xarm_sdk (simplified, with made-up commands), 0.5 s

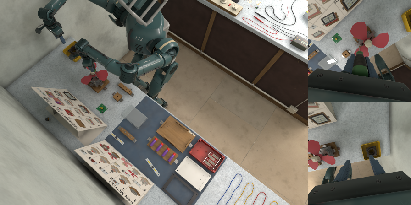R 469 -325 290, 0 1 -100, 17 -98 -1, 56. L 422 -34 262, 0 1 -100, -63 -78 -1, 29. Base. Camera 599 780 1422, -25 -31 -92, -77 64 0
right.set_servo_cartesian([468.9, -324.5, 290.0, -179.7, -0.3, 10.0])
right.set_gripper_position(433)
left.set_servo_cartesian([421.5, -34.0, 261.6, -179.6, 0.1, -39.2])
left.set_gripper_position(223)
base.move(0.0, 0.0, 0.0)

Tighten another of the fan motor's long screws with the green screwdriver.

right.set_servo_cartesian([468.9, -324.6, 290.4, -179.7, -0.3, 10.0])
left.set_servo_cartesian([389.0, -51.1, 261.7, -179.5, 0.0, 27.5])
left.set_gripper_position(8)
base.move(0.0, 0.1, 0.0)
